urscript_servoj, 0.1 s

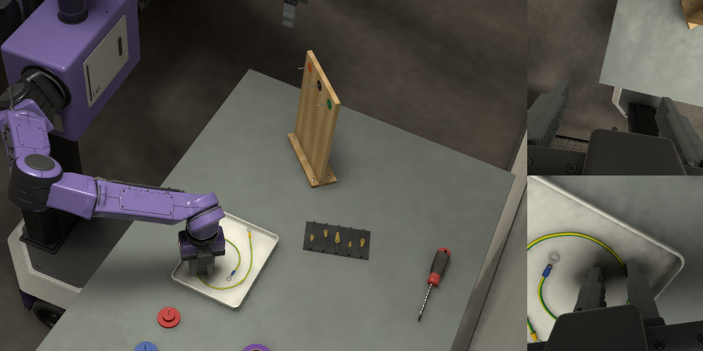R joints 122 52 44 95 -47 -84 110, 532 -322 23, 0 0 -100, -82 -57 0, 26. L joints 151 50 46 90 -13 -122 70, 489 322 275, 0 0 -100, 0 -100 0, 94. Torso joints 653. Base. Camera 918 -1211 1541, -18 61 -77, 92 38 8
servoj([2.1364, 0.9153, 0.7736, 1.6521, -0.8279, -1.4582, 1.9280]) # right
rq_move(185) # right
servoj([2.6378, 0.8655, 0.8010, 1.5647, -0.2275, -2.1280, 1.2181]) # left
rq_move(0) # left
set_torso([0.653])
set_base([0.000, 0.000, 0.0000])

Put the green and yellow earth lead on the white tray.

set_base([0.000, 0.000, 0.0002])
